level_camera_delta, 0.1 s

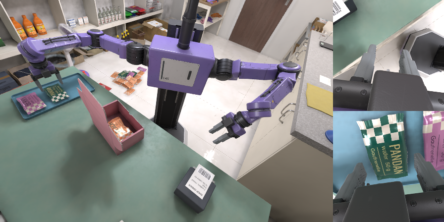R -551 628 672, 0 100 0, -70 0 -72, 88. L 296 568 379, -54 84 -8, -16 0 99, 44. Base. Camera 1502, 10 74 66, 99 -14 0

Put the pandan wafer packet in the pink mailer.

R499500501500500501500 L500500500 B500500500
